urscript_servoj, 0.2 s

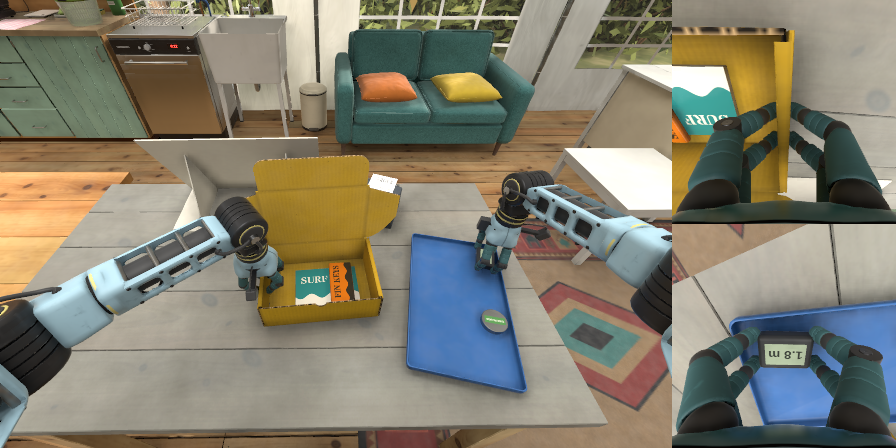R joints 67 49 -80 54 -97 75 28, 543 -424 809, 0 0 -100, -92 40 0, 50, tips 18 -32 130, 19 34 131, -19 35 131, -19 -33 131. L joints 59 30 -73 89 -123 86 145, 507 122 830, 14 0 -99, 0 100 0, 3, tips 19 9 131, 19 -10 131, -19 -10 131, -19 9 130. Torso joints 690. Base. Head -6 46. Camera 122 3 1394, 70 -8 -71, -10 -99 1
servoj([1.1639, 0.8599, -1.3951, 0.9400, -1.6994, 1.3109, 0.4824]) # right
rq_move(142) # right
set_thumb([0.018, -0.032, 0.130]) # right
set_index([0.019, 0.034, 0.131]) # right
set_middle([-0.019, 0.035, 0.131]) # right
set_ring([-0.019, -0.033, 0.131]) # right
servoj([1.0337, 0.5189, -1.2760, 1.5562, -2.1467, 1.5048, 2.5389]) # left
rq_move(249) # left
set_thumb([0.019, 0.009, 0.131]) # left
set_index([0.019, -0.010, 0.131]) # left
set_middle([-0.019, -0.010, 0.131]) # left
set_ring([-0.019, 0.009, 0.130]) # left
set_torso([0.690])
set_base([0.000, 0.000, 0.0000])
set_head([-0.1006, 0.8003])

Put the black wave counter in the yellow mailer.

servoj([1.2421, 0.9388, -1.3821, 1.1578, -1.7101, 1.4291, 0.5706]) # right
rq_move(175) # right
set_thumb([0.018, -0.016, 0.127]) # right
set_index([0.019, 0.008, 0.124]) # right
set_middle([-0.019, 0.007, 0.124]) # right
set_ring([-0.019, -0.008, 0.124]) # right
servoj([1.0328, 0.5206, -1.2764, 1.5575, -2.1478, 1.5023, 2.5375]) # left
rq_move(255) # left
set_thumb([0.019, -0.014, 0.119]) # left
set_index([0.019, 0.028, 0.101]) # left
set_middle([-0.019, 0.028, 0.102]) # left
set_ring([-0.019, -0.028, 0.101]) # left
